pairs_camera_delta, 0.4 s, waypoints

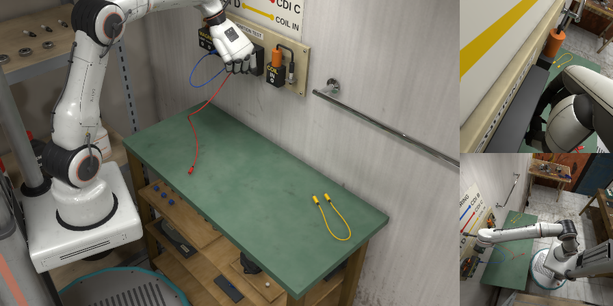R 39 -286 1562, 6 50 86, 65 63 -42, 0, tips 24 53 155, 26 77 157, 9 64 89, -14 61 80, -32 59 72. Base. Camera 1049, -2 -78 -63

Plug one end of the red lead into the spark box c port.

rotation rx=+0.5 ry=-0.2 rz=-0.8 grip=+1 thumb thumb_x=+1 thumb_y=+4 thumb_z=-2 index index_x=+1 index_y=-5 index_z=-3 middle middle_x=+0 middle_y=+0 middle_z=+1 ring ring_x=+0 ring_y=+0 ring_z=+0 little little_x=+0 little_y=+0 little_z=+0 | base forward=+0 left=+0 turn_left=+0.0
